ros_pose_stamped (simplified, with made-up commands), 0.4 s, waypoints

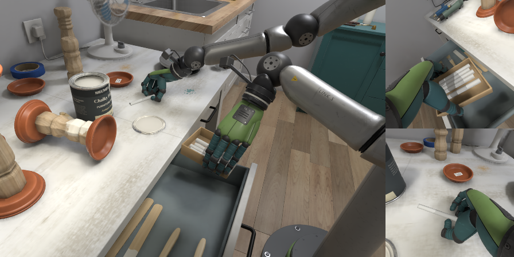R 789 -259 130, 36 34 -87, 69 -72 0, 12, tips 18 28 106, 18 66 108, 6 44 74, -10 40 66, -22 39 59. L 579 86 195, 15 -10 -98, -55 -84 0, 86, tips 15 5 125, 21 -97 126, 4 -96 125, -12 -96 122, -28 -96 106. Camera 673 542 586, -5 -81 -58, -100 1 8
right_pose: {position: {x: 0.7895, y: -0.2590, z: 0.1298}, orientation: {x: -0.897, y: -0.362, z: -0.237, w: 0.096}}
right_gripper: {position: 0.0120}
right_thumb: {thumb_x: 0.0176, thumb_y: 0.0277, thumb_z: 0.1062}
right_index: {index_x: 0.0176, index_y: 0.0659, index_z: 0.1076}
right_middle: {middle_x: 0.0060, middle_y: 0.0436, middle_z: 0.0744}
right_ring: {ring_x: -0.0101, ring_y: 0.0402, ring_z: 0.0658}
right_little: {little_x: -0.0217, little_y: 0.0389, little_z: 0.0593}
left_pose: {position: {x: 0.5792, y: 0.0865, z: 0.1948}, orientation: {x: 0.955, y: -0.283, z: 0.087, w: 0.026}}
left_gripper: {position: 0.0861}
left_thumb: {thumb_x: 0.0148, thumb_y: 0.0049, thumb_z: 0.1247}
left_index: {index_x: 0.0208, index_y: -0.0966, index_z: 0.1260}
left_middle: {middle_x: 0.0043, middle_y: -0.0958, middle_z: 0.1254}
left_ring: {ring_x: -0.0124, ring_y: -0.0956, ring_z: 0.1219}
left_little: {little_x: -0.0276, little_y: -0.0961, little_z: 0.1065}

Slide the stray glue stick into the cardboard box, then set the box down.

right_pose: {position: {x: 0.7894, y: -0.2592, z: 0.1297}, orientation: {x: -0.897, y: -0.362, z: -0.237, w: 0.096}}
right_gripper: {position: 0.0052}
right_thumb: {thumb_x: 0.0177, thumb_y: 0.0315, thumb_z: 0.1062}
right_index: {index_x: 0.0181, index_y: 0.0581, index_z: 0.1076}
right_middle: {middle_x: 0.0059, middle_y: 0.0436, middle_z: 0.0746}
right_ring: {ring_x: -0.0102, ring_y: 0.0403, ring_z: 0.0655}
right_little: {little_x: -0.0215, little_y: 0.0390, little_z: 0.0593}
left_pose: {position: {x: 0.5792, y: 0.0865, z: 0.1949}, orientation: {x: 0.955, y: -0.283, z: 0.087, w: 0.026}}
left_gripper: {position: 0.0711}
left_thumb: {thumb_x: 0.0128, thumb_y: -0.0131, thumb_z: 0.1267}
left_index: {index_x: 0.0210, index_y: -0.0893, index_z: 0.1273}
left_middle: {middle_x: 0.0046, middle_y: -0.0917, middle_z: 0.1254}
left_ring: {ring_x: -0.0123, ring_y: -0.0933, ring_z: 0.1220}
left_little: {little_x: -0.0276, little_y: -0.0950, little_z: 0.1071}
